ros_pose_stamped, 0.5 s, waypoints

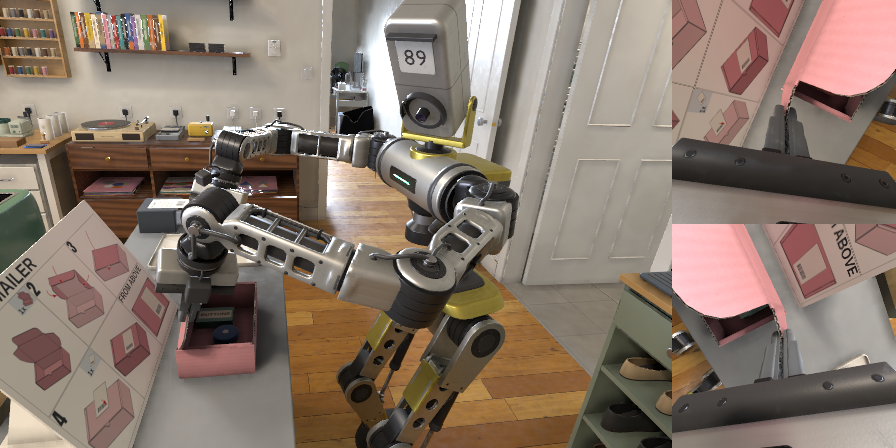R 532 -77 162, 33 21 -92, 88 -41 22, 2. L 586 186 160, 22 -32 -92, -97 -3 -23, 2. Base. Camera 569 800 574, -33 -86 -40, -94 34 4
right_pose: {position: {x: 0.5319, y: -0.0769, z: 0.1625}, orientation: {x: 0.817, y: 0.542, z: 0.200, w: 0.005}}
right_gripper: {position: 0.0019}
left_pose: {position: {x: 0.5859, y: 0.1861, z: 0.1598}, orientation: {x: 0.689, y: -0.697, z: 0.195, w: 0.033}}
left_gripper: {position: 0.0019}
base: {forward: 0.0000, left: 0.0000, turn_left: 0.000}

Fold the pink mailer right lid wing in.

right_pose: {position: {x: 0.5155, y: -0.0631, z: 0.1578}, orientation: {x: 0.933, y: 0.276, z: 0.232, w: 0.014}}
right_gripper: {position: 0.0000}
left_pose: {position: {x: 0.5650, y: 0.1793, z: 0.1539}, orientation: {x: 0.858, y: -0.459, z: 0.230, w: 0.034}}
left_gripper: {position: 0.0003}
